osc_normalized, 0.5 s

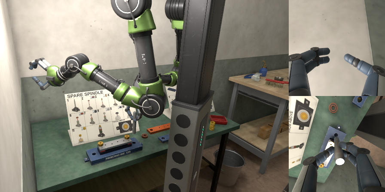R 185 25 966, -5 0 -100, -100 0 5, 8, tips 0 -13 145, 12 13 147, -12 13 146. L 511 356 1235, 96 29 4, 4 1 -100, 32, tips 0 25 129, 12 -24 131, -12 -24 131. Base. Camera -348 861 1489, 46 -81 -37, -86 -51 4

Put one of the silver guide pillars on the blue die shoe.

[0.003, 0.001, -0.239, 0.000, 0.000, 0.000, 1.00, 0.000, 0.000, 0.000, 0.000, 0.000, 0.000, 0.000, 0.000, 0.000, 0.000, 0.000, 0.000, 0.000, 0.000, 0.000, 0.49, 0.000, 0.000, 0.000, 0.000, 0.000, 0.000, 0.000, 0.000, 0.000, 0.000, 0.000, 0.000]
